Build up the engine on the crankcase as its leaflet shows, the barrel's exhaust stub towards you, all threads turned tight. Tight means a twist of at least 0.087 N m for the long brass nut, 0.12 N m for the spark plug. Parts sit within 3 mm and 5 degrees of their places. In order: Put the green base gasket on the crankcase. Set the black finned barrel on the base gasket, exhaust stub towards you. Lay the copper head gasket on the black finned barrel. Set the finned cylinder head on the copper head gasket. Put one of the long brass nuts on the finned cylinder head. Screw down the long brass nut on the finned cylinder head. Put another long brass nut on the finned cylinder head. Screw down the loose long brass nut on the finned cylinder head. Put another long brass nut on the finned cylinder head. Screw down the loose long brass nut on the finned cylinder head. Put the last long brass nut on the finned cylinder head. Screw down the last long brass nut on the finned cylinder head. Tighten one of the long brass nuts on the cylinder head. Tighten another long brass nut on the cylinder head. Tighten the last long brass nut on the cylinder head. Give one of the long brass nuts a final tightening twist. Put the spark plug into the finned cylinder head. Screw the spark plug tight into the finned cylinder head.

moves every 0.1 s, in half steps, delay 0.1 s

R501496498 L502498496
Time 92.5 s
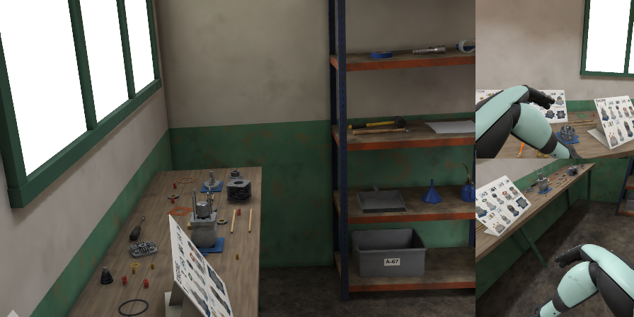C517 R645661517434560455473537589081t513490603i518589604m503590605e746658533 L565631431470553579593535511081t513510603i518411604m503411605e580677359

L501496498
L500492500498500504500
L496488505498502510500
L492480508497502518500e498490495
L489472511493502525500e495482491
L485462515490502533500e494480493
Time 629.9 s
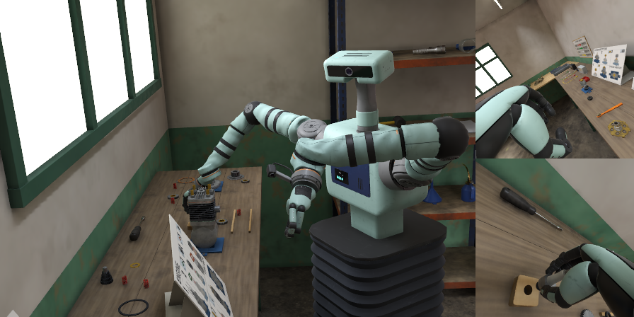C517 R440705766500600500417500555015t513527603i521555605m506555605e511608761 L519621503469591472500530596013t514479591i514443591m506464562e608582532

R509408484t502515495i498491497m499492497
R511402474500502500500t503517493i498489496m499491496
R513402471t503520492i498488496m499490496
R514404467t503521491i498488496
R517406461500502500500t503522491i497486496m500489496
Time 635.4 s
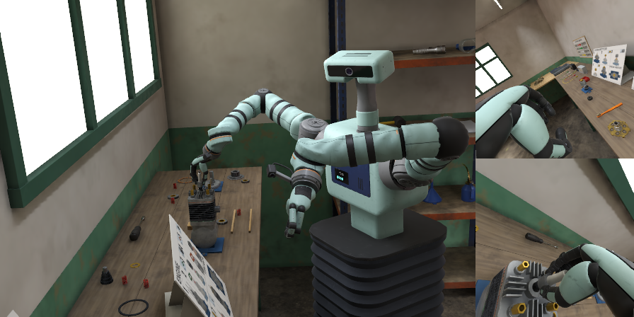C517 R456660719499600500421499561014t513527604i520554605m505553605e519598763 L519621503469591472500530596013t514479591i514443591m506464562e608582532

R503506499
R504508502t502514495i498490497
R502510501t503518494i498489497m500494498
Rt503521492i498487496m500493498
R501508503t503523490i498486495m500492497
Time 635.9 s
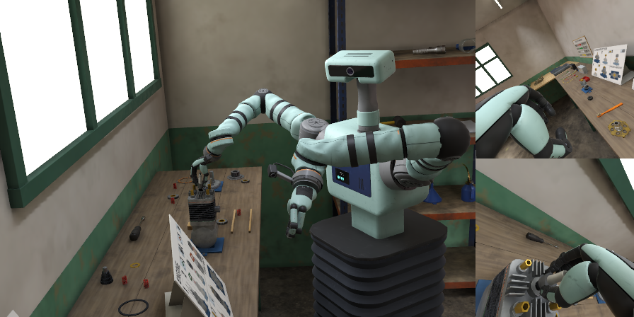C517 R457661718499600500421499561014t513527604i520554605m505552604e518598763 L520621502469591472500530596013t514479591i514443591m506464562e608582532

hold
Rt503522491
Rt503521492i498487496m499493498
R501504503
R503498503
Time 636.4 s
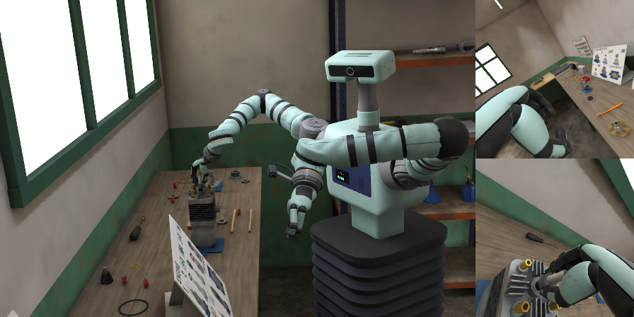C517 R457661718498600500421498561014t513527604i520554605m506552604e518598763 L520621502469591472500530596013t514479591i514443591m506464562e608582532

R502490505t503519493i497488496m500494498
R504480506t503517494m500495498
R507474505t502513496i498490497m500497499
R507476503t501509497i499492497m500499499
R506484502i499492498
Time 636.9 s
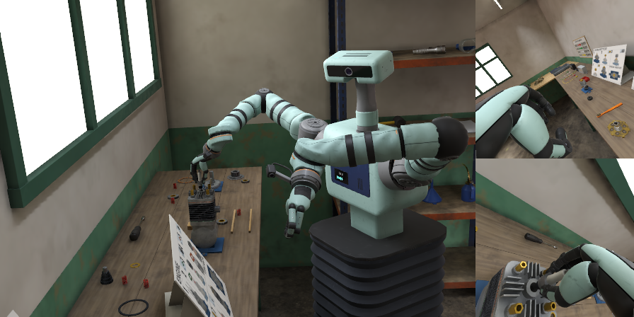C517 R457658719499600500421499561014t514527604i519555605m505552605e520598764 L519621503469591472500530596013t514479591i514443591m506464562e608582532

Rt501509497
Rt502511497m500497499
Rt502513496i498490497m500496499
R502496501t502514496i498489497
R503498499501500503500t502514495m500495498
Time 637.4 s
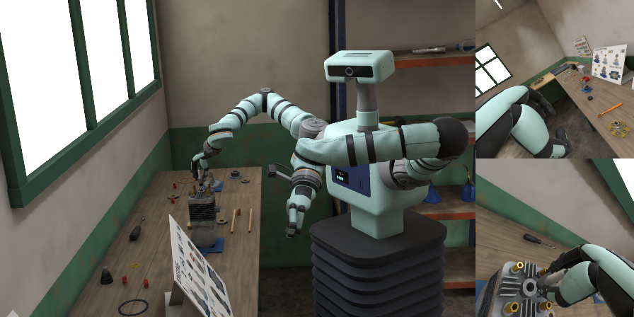C517 R457657720499600500421499561014t513527604i520555605m505553605e521598764 L519621503469591472500530596013t514479591i514443591m506464562e608582532

R503504493506500507500
R504510491508500508500
R503514493506498507500t501512496m501496499
R502514496
R503510499501500503500
